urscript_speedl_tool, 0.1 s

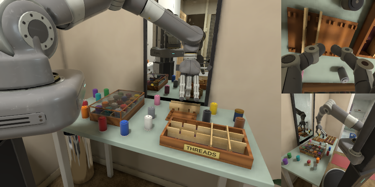R 234 265 748, -3 99 -12, -23 -13 -96, 10, tips 0 -18 176, 30 122 159, 0 15 177, -30 122 159. Base. Camera 375, 0 32 95, 100 1 0

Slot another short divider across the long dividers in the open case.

speedl(in_tool([-0.031, -0.074, -0.004, 0.03, -0.02, 0.46]), a=5)
rq_move(237)
set_thumb([0.000, 0.000, 0.000])
set_index([0.000, 0.000, 0.000])
set_middle([0.000, 0.000, 0.000])
set_ring([0.000, 0.000, 0.000])
set_base([0.000, 0.000, 0.00])
